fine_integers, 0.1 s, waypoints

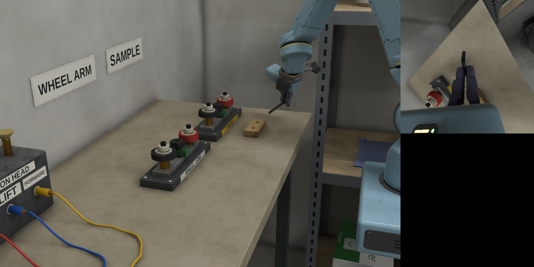R 418 -246 915, 17 -40 -90, -85 40 -34, 5. Camera 190 1119 1337, 33 -87 -36, -94 -34 -3
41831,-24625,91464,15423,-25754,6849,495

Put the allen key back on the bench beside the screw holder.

41897,-24785,90403,15641,-25675,6991,480
